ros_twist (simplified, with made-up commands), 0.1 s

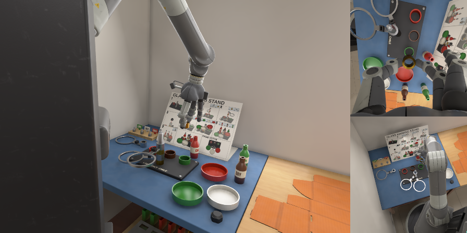R 358 -418 211, 11 12 -99, 77 -63 1, 30, tips 0 -27 176, 30 95 176, 0 26 178, -30 98 176. Base. Camera -484 -128 499, 92 -26 -29, -26 -96 5

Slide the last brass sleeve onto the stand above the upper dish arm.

twist: {linear: {x: 0.028, y: 0.223, z: 0.031}, angular: {x: 0.00, y: -0.02, z: 1.02}}
gripper: {position: 0.015}
thumb: {thumb_x: 0.000, thumb_y: 0.000, thumb_z: 0.000}
index: {index_x: 0.000, index_y: 0.000, index_z: 0.000}
middle: {middle_x: 0.000, middle_y: 0.000, middle_z: 0.000}
ring: {ring_x: 0.000, ring_y: 0.000, ring_z: 0.000}
cmd_vel: {linear: {x: 0.000, y: 0.000}, angular: {z: 0.00}}
